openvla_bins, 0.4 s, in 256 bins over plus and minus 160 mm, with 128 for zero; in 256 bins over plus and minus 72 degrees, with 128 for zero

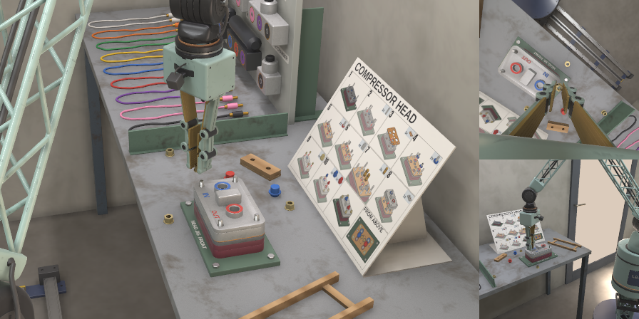R -82 -2 1577, -3 85 52, -74 -37 56, 16. Base. Camera 930, 3 -86 -50

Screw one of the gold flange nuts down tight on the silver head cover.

131 138 125 128 126 127 20 128 128 128
